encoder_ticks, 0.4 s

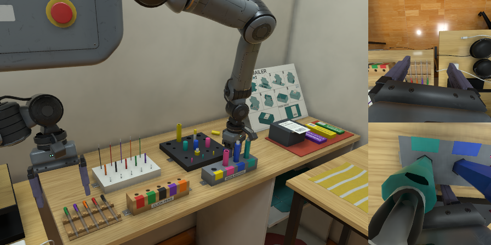R joints 13 77 -73 72 -29 3 59, 206 -635 14, 1 0 -100, -42 91 0, 52. L joints -25 20 -68 127 -10 -101 76, -11 -13 170, -24 -6 -97, 4 100 -7, 94. Torso joints 583. Base. Camera -661 -22 624, 83 -38 -40, -41 -91 2
2193,2926,1218,2864,1718,2086,2721,52,1764,2281,1273,3494,1934,898,2913,94,583,0,0,2048

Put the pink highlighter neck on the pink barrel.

2192,2926,1218,2864,1718,2086,2721,16,1764,2281,1273,3494,1934,897,2913,94,583,0,0,2048
